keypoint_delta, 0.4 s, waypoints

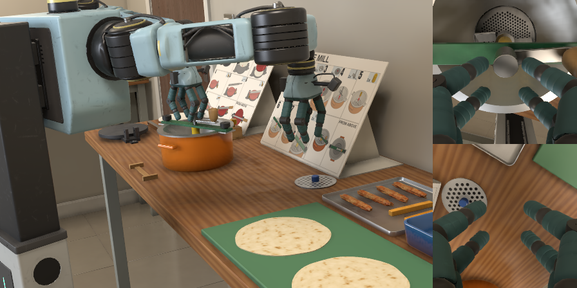R 166 344 1338, 0 100 0, -61 0 -79, 36, tips 19 -26 131, 19 26 131, -19 26 131, -19 -26 131. L -103 349 1661, 0 100 0, 72 0 -69, 32, tips 18 24 131, 19 -24 131, -19 -24 131, -19 24 131. Base. Camera 490, -2 25 97, 100 8 0

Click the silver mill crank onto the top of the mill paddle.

R500500500497500496503500504t500500500i500500500m500500500r500500500 L501500499494500511507499489t500493500i500506500m500506500r500492500 B500500500
